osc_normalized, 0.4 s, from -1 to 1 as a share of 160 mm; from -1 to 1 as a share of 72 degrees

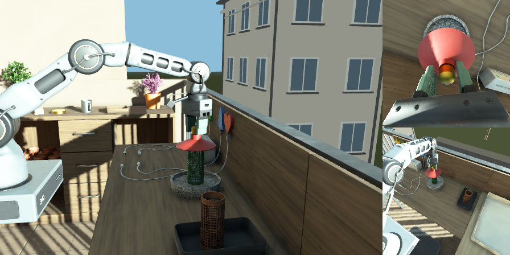R 640 101 218, 0 0 -100, -55 83 0, 40. Camera 474 -942 456, 14 97 -22, 99 -14 1

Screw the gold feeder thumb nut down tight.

[0.000, 0.002, 0.000, 0.007, 0.001, 0.644, 0.14]
